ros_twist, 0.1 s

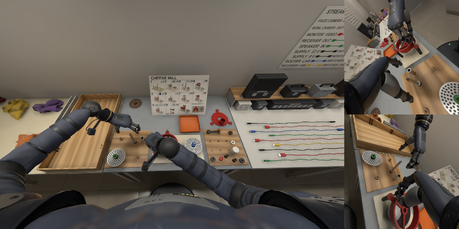R 345 99 1015, 4 2 -100, 70 71 4, 11, tips 14 32 124, 24 58 125, 6 58 125, -10 43 56, -22 42 51. L 441 251 1016, 0 0 -100, -4 100 0, 96, tips 15 10 123, 23 -101 125, 6 -104 125, -10 -40 67, -21 -39 62. Base. Head 0 54. Camera 123 0 1625, 58 0 -81, 0 -100 0

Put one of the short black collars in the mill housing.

right_twist: {linear: {x: 0.001, y: -0.003, z: -0.039}, angular: {x: 0.00, y: 0.00, z: -0.04}}
right_gripper: {position: 0.000}
right_thumb: {thumb_x: 0.000, thumb_y: 0.000, thumb_z: 0.000}
right_index: {index_x: 0.000, index_y: 0.000, index_z: 0.000}
right_middle: {middle_x: 0.000, middle_y: 0.000, middle_z: 0.000}
right_ring: {ring_x: 0.000, ring_y: 0.000, ring_z: 0.000}
right_little: {little_x: 0.000, little_y: 0.000, little_z: 0.000}
left_twist: {linear: {x: 0.000, y: 0.000, z: 0.000}, angular: {x: 0.00, y: 0.00, z: 0.00}}
left_gripper: {position: 0.071}
left_thumb: {thumb_x: 0.004, thumb_y: -0.027, thumb_z: 0.000}
left_index: {index_x: -0.001, index_y: 0.027, index_z: 0.001}
left_middle: {middle_x: 0.000, middle_y: 0.026, middle_z: 0.000}
left_ring: {ring_x: 0.000, ring_y: 0.000, ring_z: 0.000}
left_little: {little_x: 0.000, little_y: 0.000, little_z: 0.000}
cmd_vel: {linear: {x: 0.000, y: 0.000}, angular: {z: 0.00}}
head: {pan: 0.00, tilt: 0.00}
